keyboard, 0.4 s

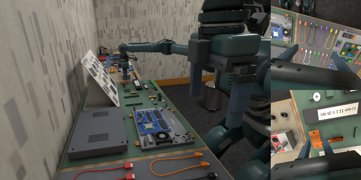R -92 362 1167, 0 100 -1, 20 -1 -98, 37. L 132 141 275, 0 100 0, 15 0 -99, 110. Base. Camera 407, -2 37 93, 100 5 0

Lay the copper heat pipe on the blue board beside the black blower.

R> f10 w2 k1 z11
